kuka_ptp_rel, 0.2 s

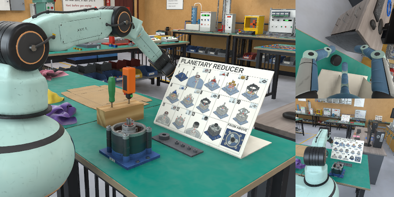R joints -15 73 49 -62 36 143, 798 80 69, 60 -37 -71, -3 -90 44, 56, tips 0 -36 147, 31 18 147, -31 18 146. Torso joints 319. Base. Camera -274 -807 452, 63 73 -27, 75 -66 0

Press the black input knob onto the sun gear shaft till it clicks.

PTP_REL {A1 0.01, A2 0.13, A3 -0.33, A4 0.50, A5 0.11, A6 -0.42}
GRIP(55.8)
